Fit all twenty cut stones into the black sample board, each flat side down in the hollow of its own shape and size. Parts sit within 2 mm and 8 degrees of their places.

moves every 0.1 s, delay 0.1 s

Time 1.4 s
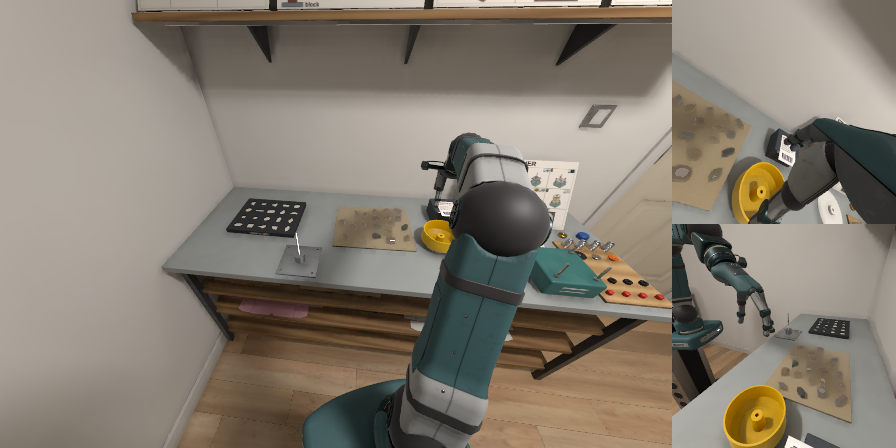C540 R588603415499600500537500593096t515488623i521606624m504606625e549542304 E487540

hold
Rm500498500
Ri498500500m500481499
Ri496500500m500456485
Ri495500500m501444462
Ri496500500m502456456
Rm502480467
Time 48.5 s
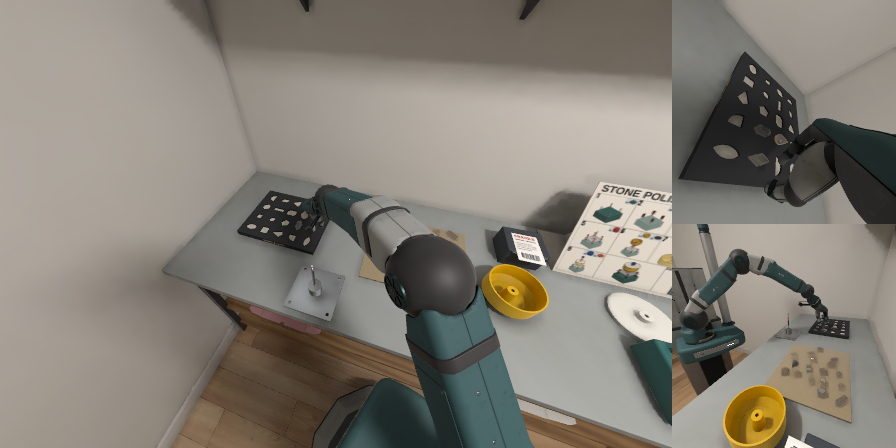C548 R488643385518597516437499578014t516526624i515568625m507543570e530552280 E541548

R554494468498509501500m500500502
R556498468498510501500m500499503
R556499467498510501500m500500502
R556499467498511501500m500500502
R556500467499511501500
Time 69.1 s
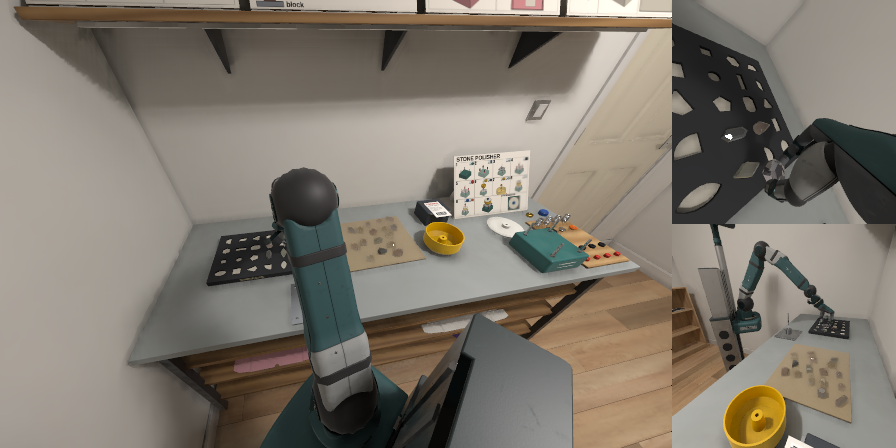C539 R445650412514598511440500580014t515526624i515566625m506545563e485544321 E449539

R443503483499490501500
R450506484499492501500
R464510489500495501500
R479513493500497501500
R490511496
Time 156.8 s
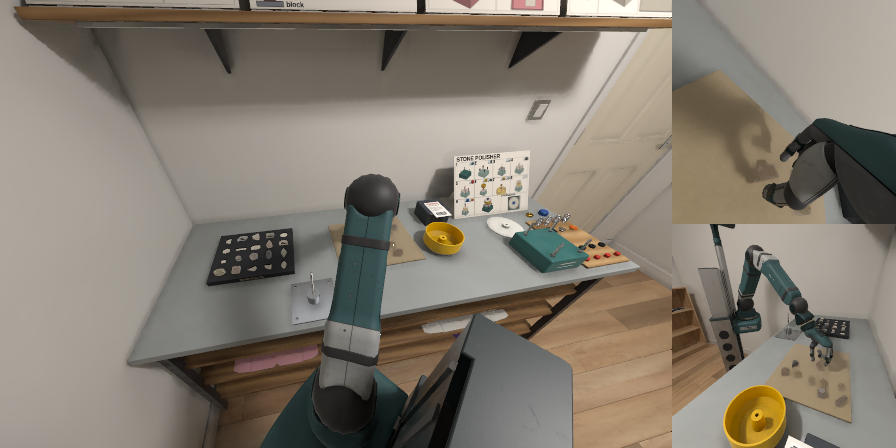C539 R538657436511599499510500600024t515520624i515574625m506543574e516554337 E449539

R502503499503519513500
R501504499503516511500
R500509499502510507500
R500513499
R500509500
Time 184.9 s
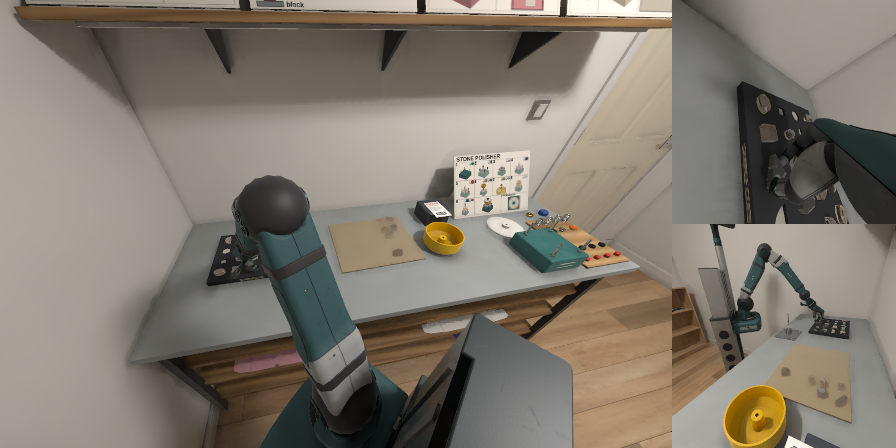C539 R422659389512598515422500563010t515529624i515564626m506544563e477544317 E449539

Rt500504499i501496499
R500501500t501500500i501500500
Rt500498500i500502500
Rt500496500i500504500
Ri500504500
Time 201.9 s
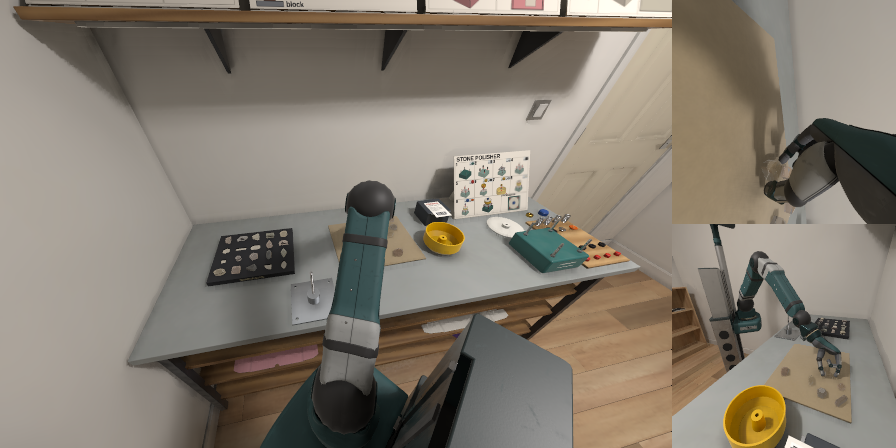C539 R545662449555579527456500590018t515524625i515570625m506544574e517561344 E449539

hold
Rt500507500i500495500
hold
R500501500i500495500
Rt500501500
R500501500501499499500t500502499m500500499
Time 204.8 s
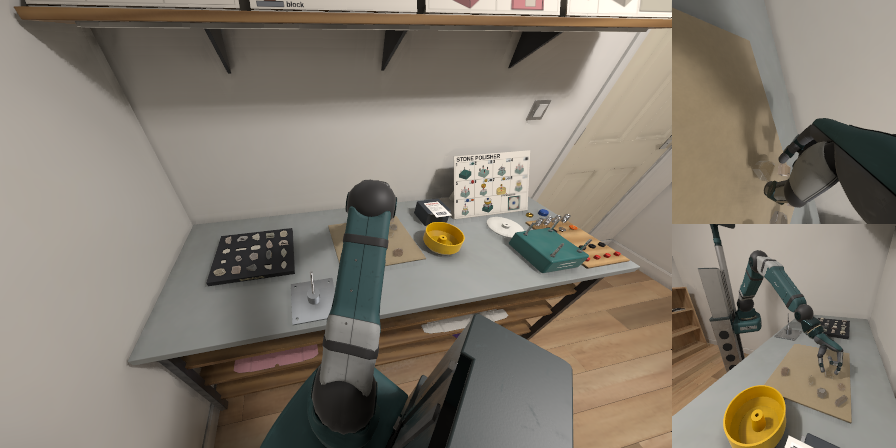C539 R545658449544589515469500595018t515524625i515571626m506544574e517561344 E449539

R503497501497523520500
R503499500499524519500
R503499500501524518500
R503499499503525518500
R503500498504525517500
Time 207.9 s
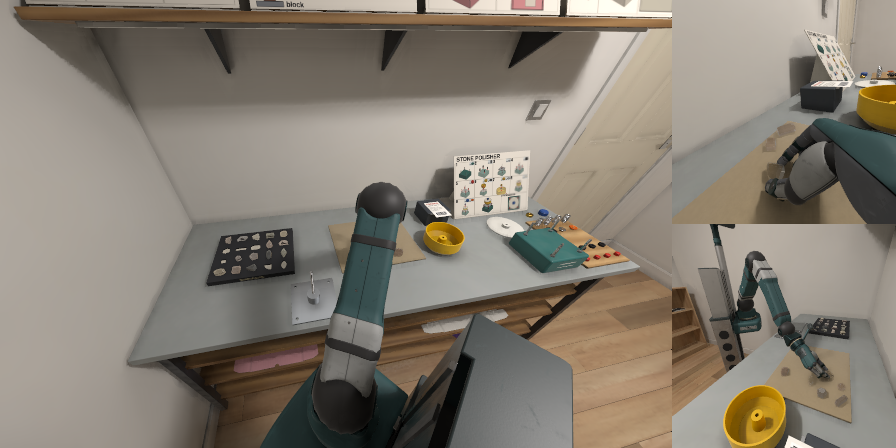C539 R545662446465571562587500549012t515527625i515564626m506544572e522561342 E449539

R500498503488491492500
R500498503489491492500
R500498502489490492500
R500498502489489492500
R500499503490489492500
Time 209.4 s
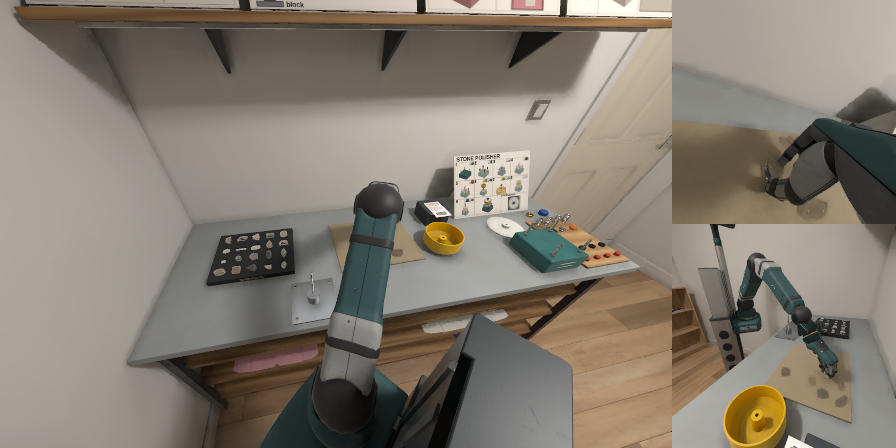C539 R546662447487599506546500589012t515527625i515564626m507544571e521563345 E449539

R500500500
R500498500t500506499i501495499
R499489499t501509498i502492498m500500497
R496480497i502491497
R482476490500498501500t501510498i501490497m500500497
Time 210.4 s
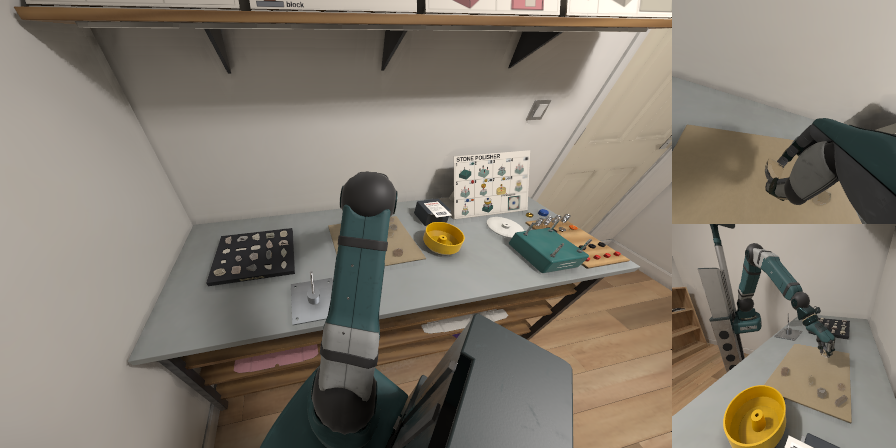C539 R524651436485599507538499593011t515528625i515563626m507544566e511549331 E449539

R442500471500492502500
R442500471500491502500m500501498
R442500472499491502500
R441500472499491502500
R441500471500490502500
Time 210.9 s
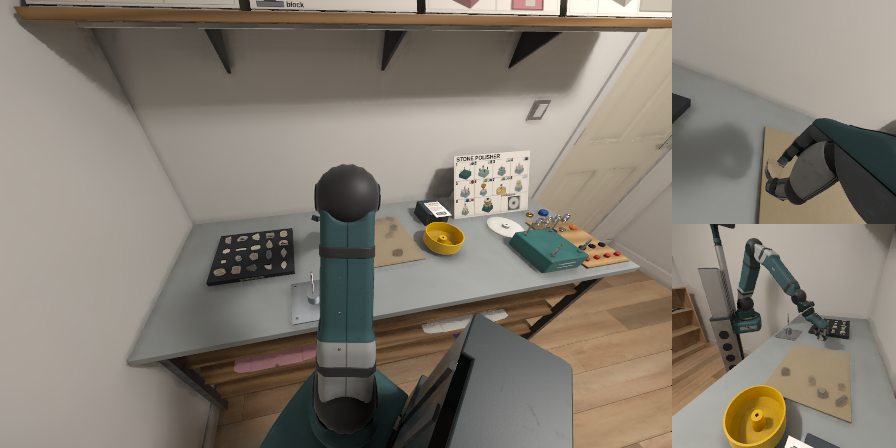C539 R496651422482598505524500597011t515528625i515563626m507545563e503543323 E449539

R440500471500489502500
R440500471500489502500
R440500471500489502500
R439500470499488502500
R440501470499488502500
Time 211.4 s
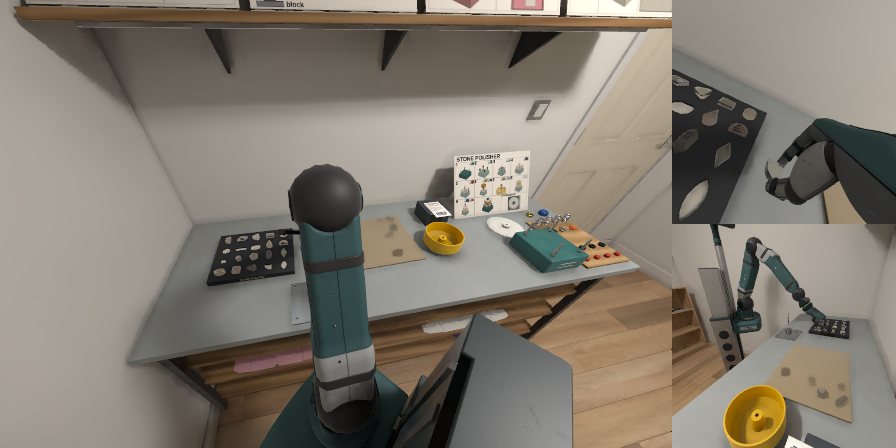C539 R463651405478597501502500600011t515528625i515563626m507545562e494539314 E449539

R444503473500489503500
R449506475500490502500
R462510482499493502500
R477513489499496501500
R488511495500498501500
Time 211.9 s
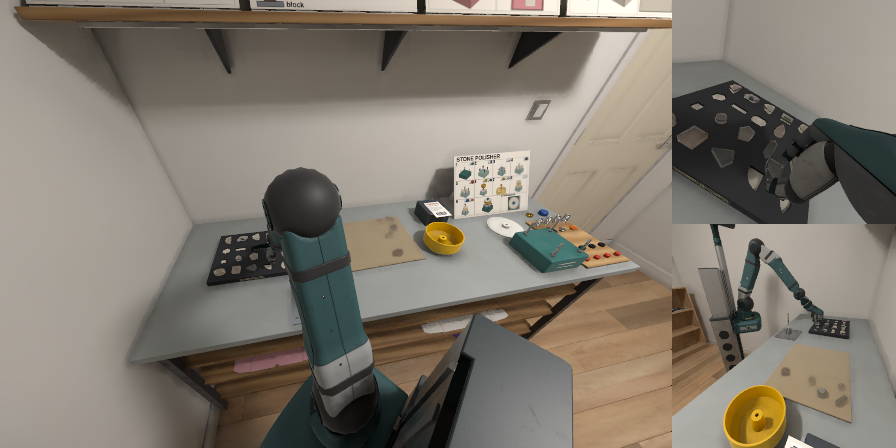C539 R441653394476597497486500599011t515528625i515563626m507545562e488540313 E449539

R494506498
R498502499
hold
hold
hold
R500503500500501501500
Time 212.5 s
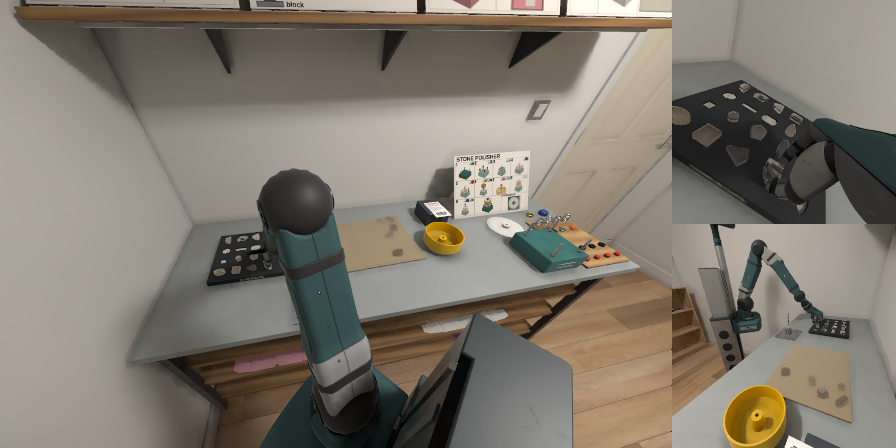C539 R437656392475597496484500599011t515528625i515563626m507545562e486541314 E449539

R500505500
R500505500500501501500
R500504500
R500504500
R500504500
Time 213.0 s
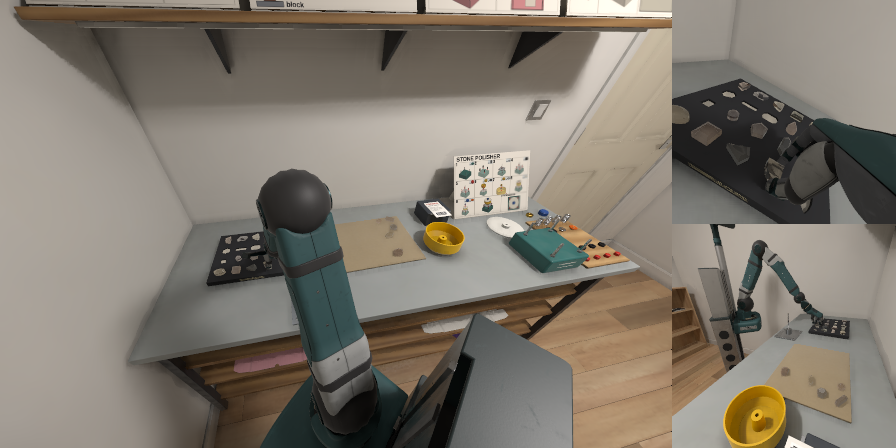C539 R437659392473596497486500599011t515528625i515563626m507545562e485542316 E449539

hold
hold
R500501500
hold
Rt501507498i501493498
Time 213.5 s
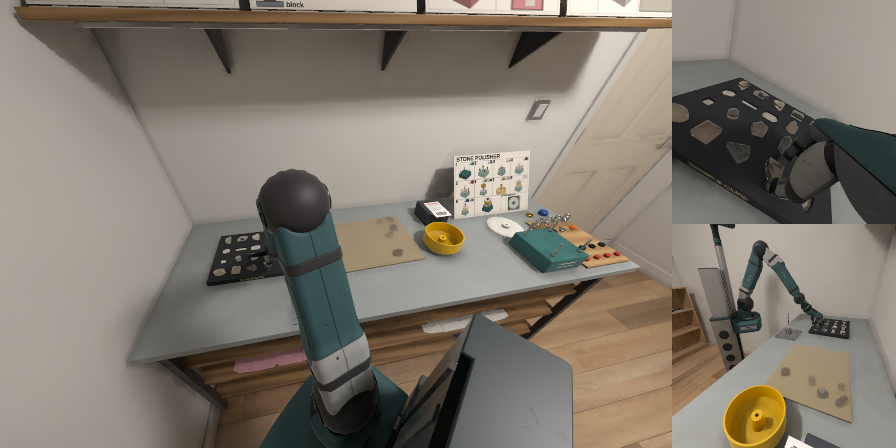C539 R437659392473596497486500599011t515528625i515563626m507545562e485542316 E449539

Rt500502500i500498500
R500501500t500499500i500501500
Rt500497500i500503500
R500499500t500494500i500505500
R502490501t500494500i500506499m500499505
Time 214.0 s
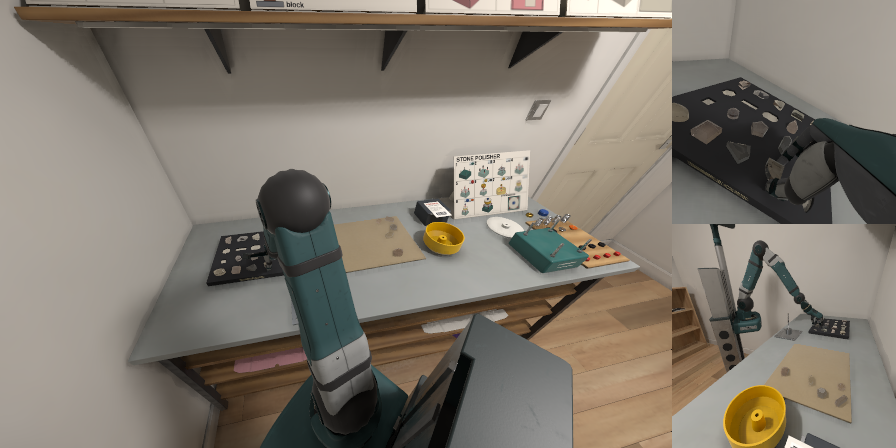C539 R437659392473596496486500599014t515527624i515566626m507545562e485542316 E449539

R506481504500502500500t500497500i500504499m500499506
R520480512500505500500t500501500m499501507
R534484521500509500500t501502500i500499500m499500506
R545490528500512500500i500499500m500499505
R552495531500514500500m500499504
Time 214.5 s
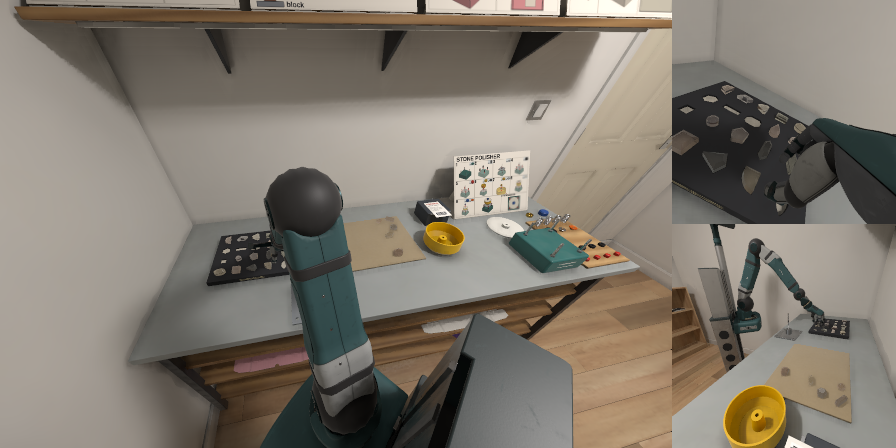C539 R445652397473596498493500600019t515523625i515570625m506545570e490539313 E449539

R555499533500514500500
R557500534500514500500m500500502
R557501533500514500500
R557500533500513500500
R558500533501512500500
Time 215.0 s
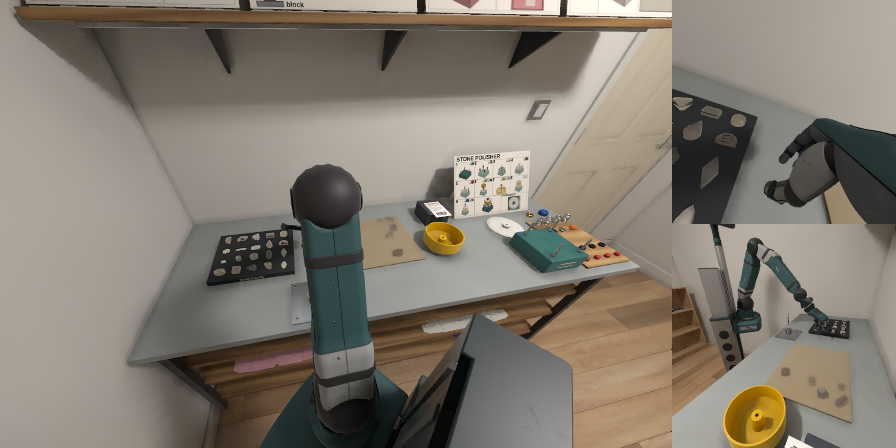C539 R476650416472596505521501598017t515524625i515570625m506543574e498542321 E449539

R558501533501512500500
R558501533500512500500
R557501533500511500500
R558500533501510500500
R557500533501510500500
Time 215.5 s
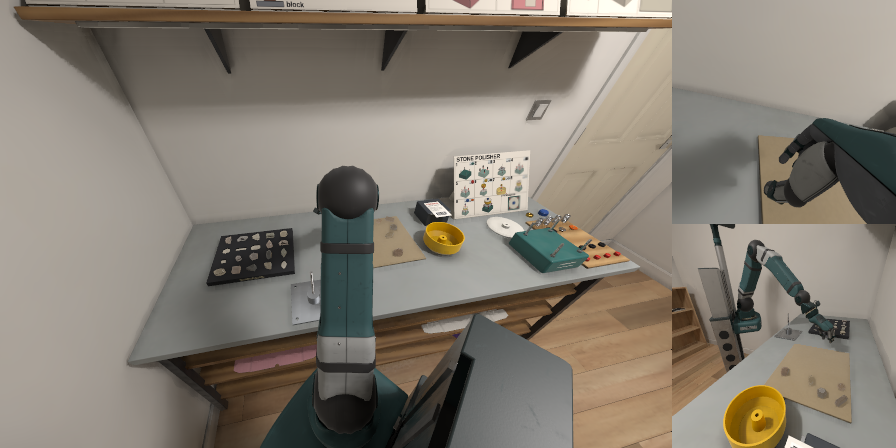C539 R505651434474596511542501591017t515524625i515570625m506543574e507548331 E449539

R557500533501510500500
R557501533501509500500
R556501532501508500500
R555502531501508500500
R552504530501507500500
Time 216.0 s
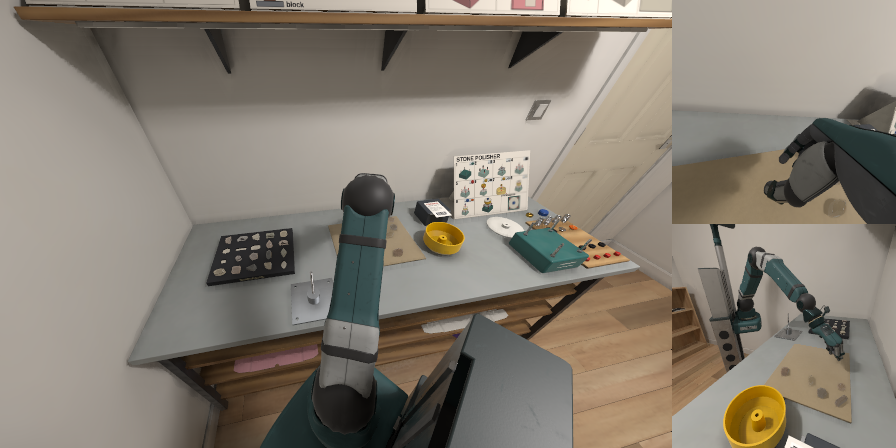C539 R535651452475596516557501582017t515524625i515570625m506543574e518560343 E449539

R547507527501506500500
R533512519501504500500
R520515510501502500500
R510510504
hold
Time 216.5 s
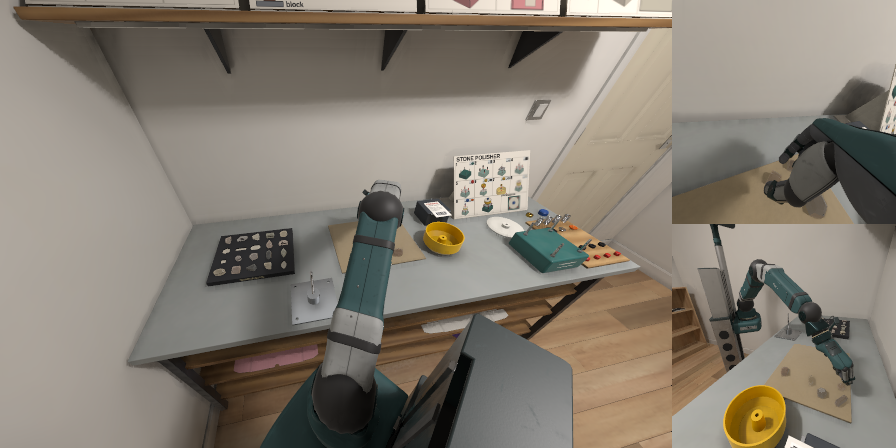C539 R553656462477596518563501577017t515524625i515570625m506543574e525572350 E449539

R500500500501500500500
R500500500
R500501500t500503500i500496500
R500506499500501501500t500504499i500497499m500500499
R500511499501502501500t500503500i500497500m500501500
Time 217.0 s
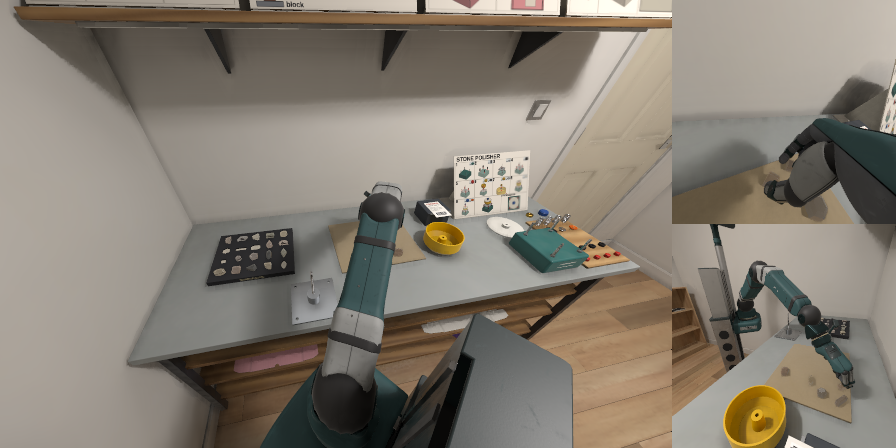C539 R553656462477595519564500577015t515525624i515568625m506543574e525572351 E449539

R500513500501502501500t500503500i500498500
R499512500501501501500t500500501i500499501m500500501
R499507500t500503499i500498499m499500500
Rt500499500i500500501
Ri500501500
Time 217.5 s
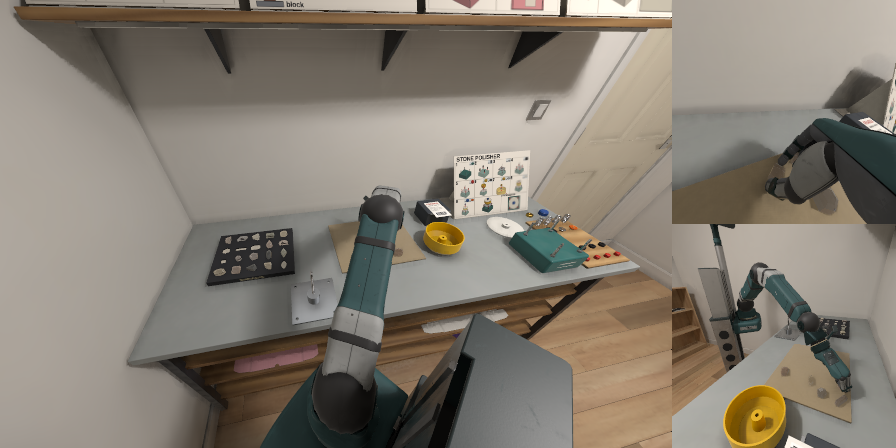C539 R553662462476595521565500576010t516529624i515565625m506544574e525574352 E449539

Ri500501500
Rt500504500i500494500m501500500
Ri500496500
R500501500t500505500i500496500
Rt499504500i500494500
R500500500501501501500t500501500i500498500
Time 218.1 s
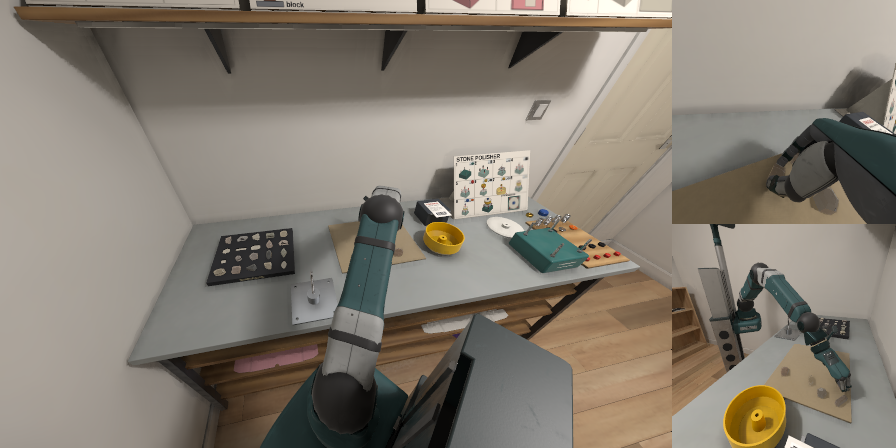C539 R553662462476595521565500576006t515531625i515562626m507544574e525574352 E449539

R501500499503505503500i500498499m500500499
R501501498505509506500
R501501498507511508500m500500498
R500501498509511508500i500499500
R500501498509510507500
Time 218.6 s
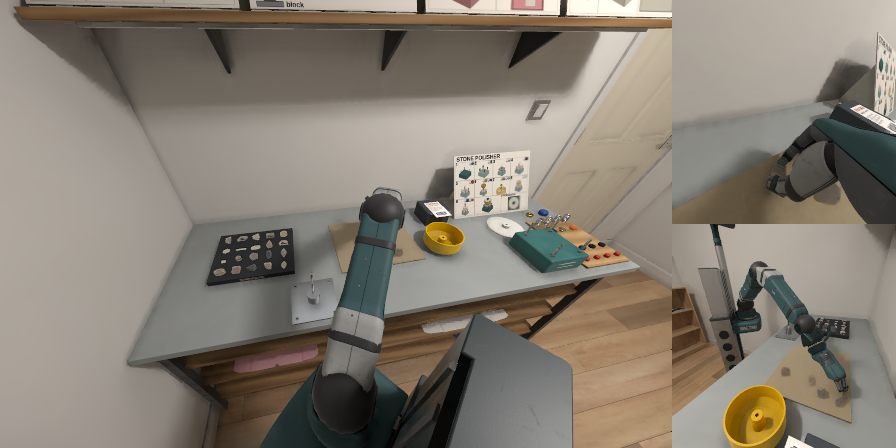C539 R553662462470589535576500565007t515531625i515562625m507544572e525572350 E449539

R501501498508509506500
R501500499505505504500
R500500499
hold
R500500500500500500500
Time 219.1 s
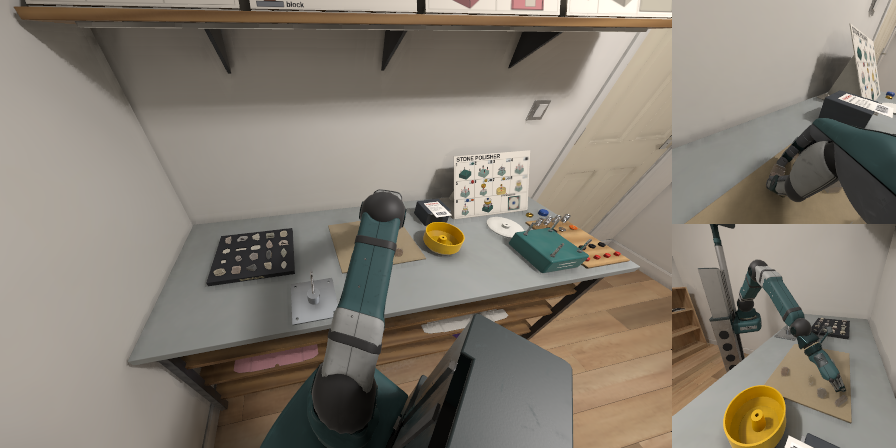C539 R553662462468584544581500558007t515531625i515562626m507544572e525571350 E449539

R500498500t500503499i500497499
R499490500t500507498i501493498m500500498
R496480499t500508498m500500497
R482476493500497500500i501492498
R466478486500495499500t501508498m500500497
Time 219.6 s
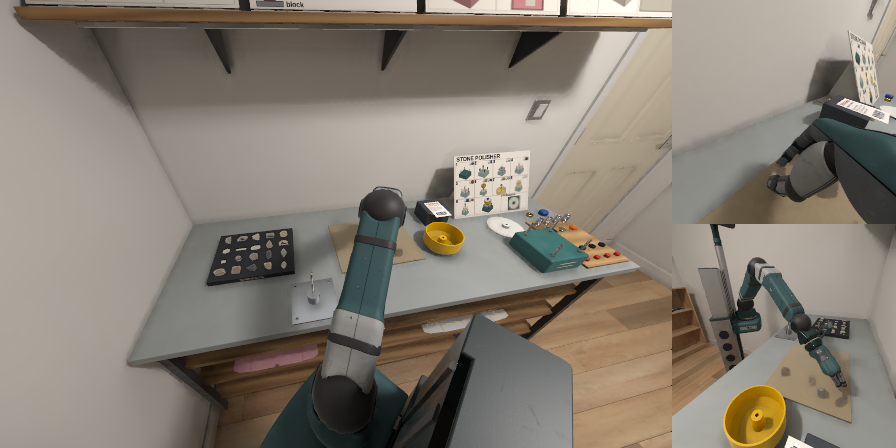C539 R551656461468583545581500559005t515532624i515561625m507544570e524568348 E449539

R453485481499493499500m500500497
R445492479499491500500m500500497
R441498478499491500500
R440499478499490499500m500500497
R440500478498489499500
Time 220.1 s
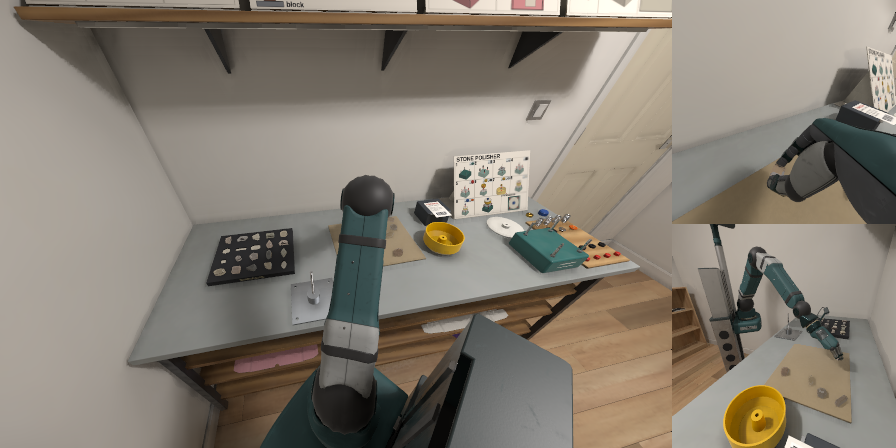C539 R521651449462584538570499571005t515532624i515560625m507544566e512554338 E449539

R440500478498489500500
R439500478499489500500m500501498
R439500478499488499500
R439500478499488499500
R439500478499488500500
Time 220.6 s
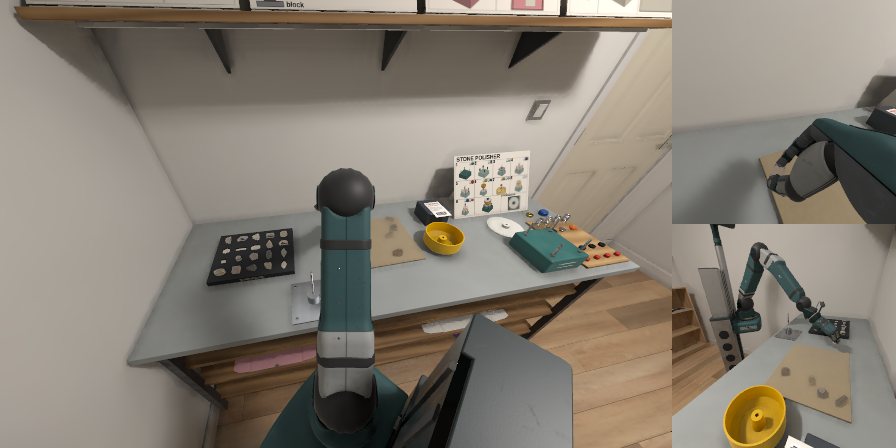C539 R490651437457586528554500584006t515532624i515560625m507545563e502548331 E449539

R438500478499488500500
R438500478499487500500
R439500478499487499500
R439499478500487499500
R439500477500487500500
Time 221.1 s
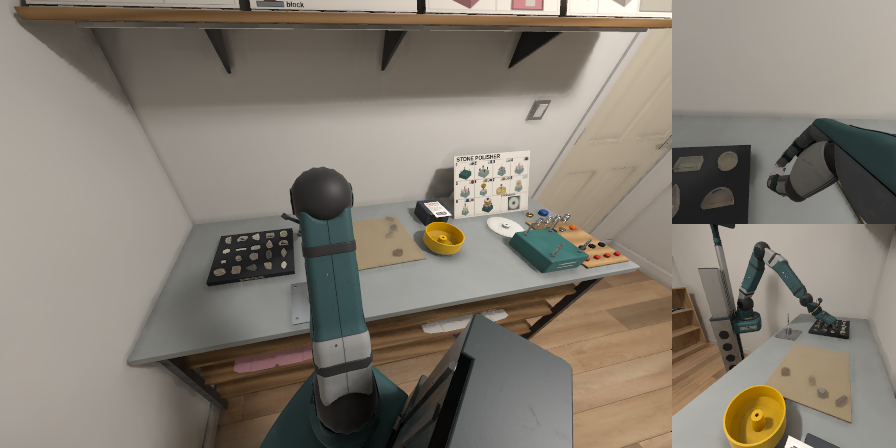C539 R458651425453587517533500594006t515532624i515560625m507545563e492546326 E449539

R438500477499487500500
R438500477499487499500
R439500477500487499500
R439500477500487499500
R438499477500487499500
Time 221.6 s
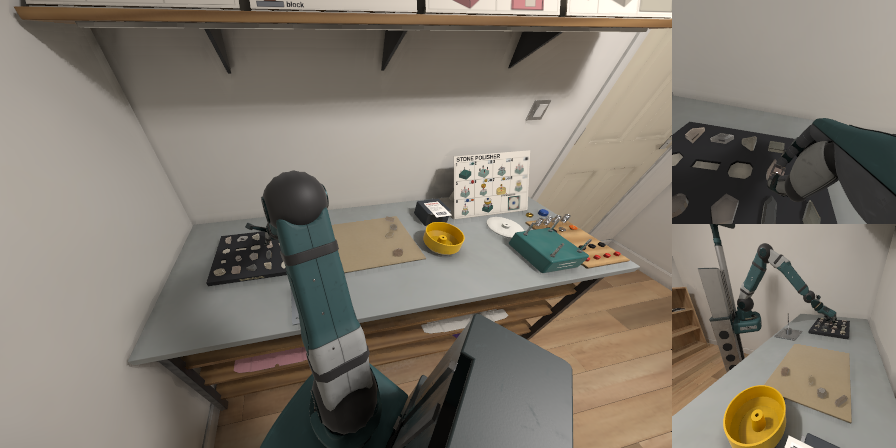C539 R427651413453588504509500600006t515532624i515560625m507545563e482547324 E449539

R438500476500488500500
R439501476500488500500
R444503478500489499500
R450505481500490499500
R464510486500493500500
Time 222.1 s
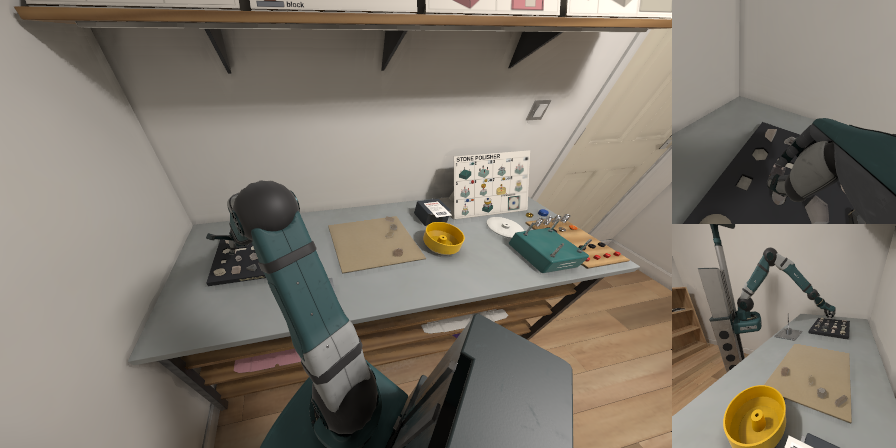C539 R397652402454589494487500599006t515532624i515560625m507545563e470551323 E449539

R479513491500496500500
R490511496
R496507498
hold
hold
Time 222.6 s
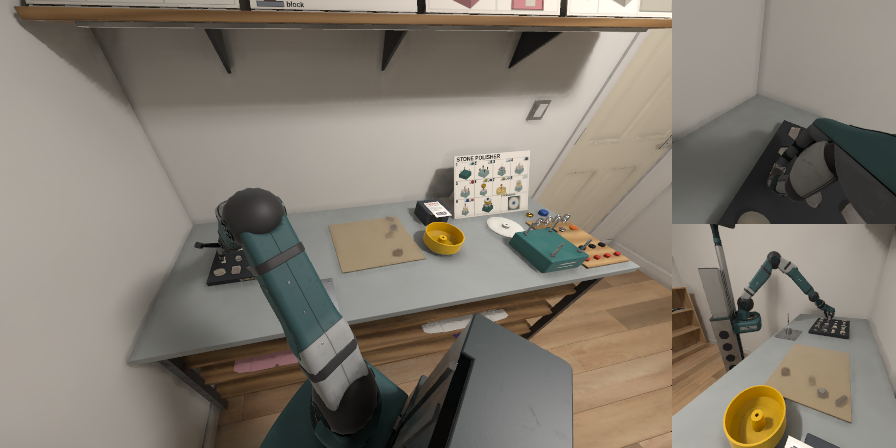C539 R391657399455589493484500599006t515532624i515560625m507545563e466554325 E449539

hold
R501503501500501501500
R501505501
R500505501
R500504500
R500503500
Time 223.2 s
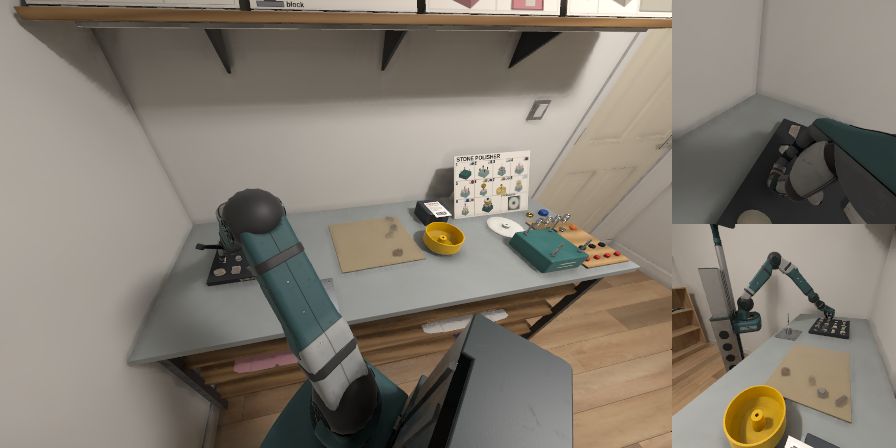C539 R391659399454588493485500599006t515532624i515560625m507545563e466555326 E449539

R500502500
R500501500
hold
hold
Rt501504499i501496499
R500501500t499500500i500499500
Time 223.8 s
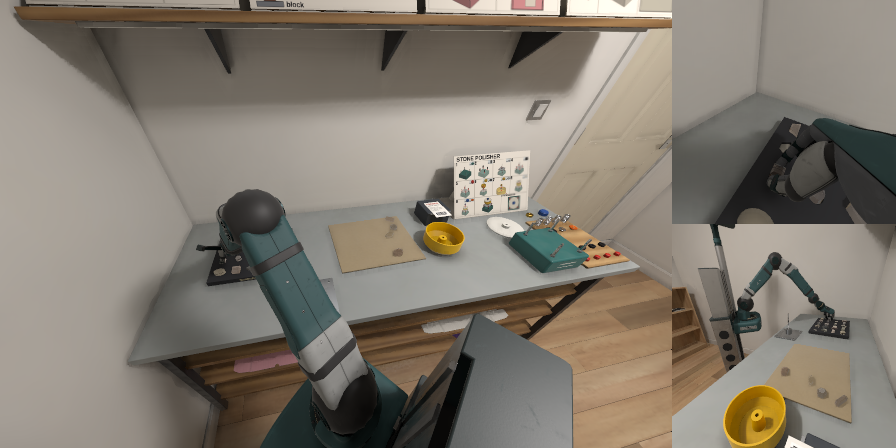C539 R391659399454588493485500599006t515532624i515561625m507545563e465555326 E449539

Rt500498500i500502500
R501498500t500496500i500504500
R502490500t500496500
R506482502500501500500
R522480505500502498500i500502500m500498503
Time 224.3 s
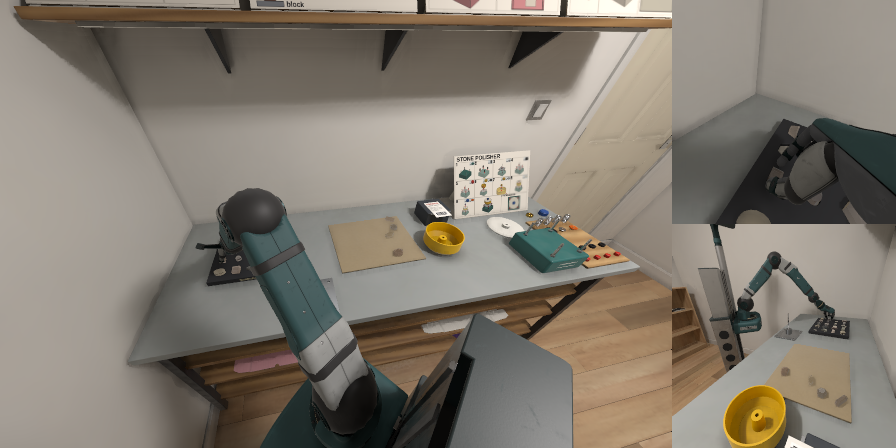C539 R392656400454588493485500599012t515528624i516565626m507545563e467553324 E449539

R539483509500504497500m499499506
R550489512500505496500
R557495513501505495500m500500505
R560499514500506495500m500500502
R561499515500506495500m500500502
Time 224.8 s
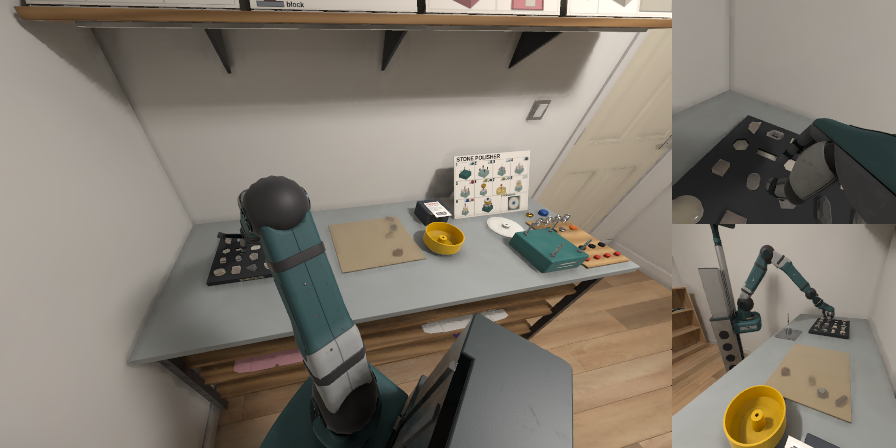C539 R419651405460592498495500600012t515528624i516566626m507544570e480546321 E449539

R561500515500506494500m500500502
R562500515500507494500
R562500515500507494500m500500502
R562500516500507494500m500500502
R562500516499507494500m500500502
